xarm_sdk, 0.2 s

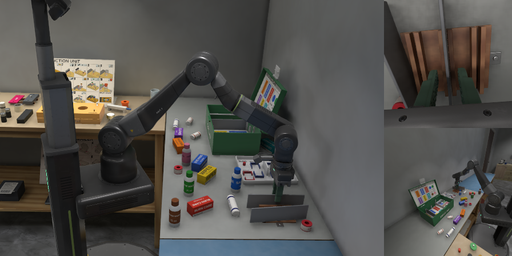R 518 -430 863, 0 0 -100, 39 92 0, 28. Base. Camera -279 -1318 1642, 41 81 -42, 90 -43 4
arm.set_servo_cartesian([517.6, -430.0, 863.2, -179.9, -0.2, 156.9])
arm.set_gripper_position(215)
base.move(0.0, 0.0, 0.0)

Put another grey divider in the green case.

arm.set_servo_cartesian([517.4, -430.6, 863.2, -179.9, 0.2, 156.9])
arm.set_gripper_position(0)
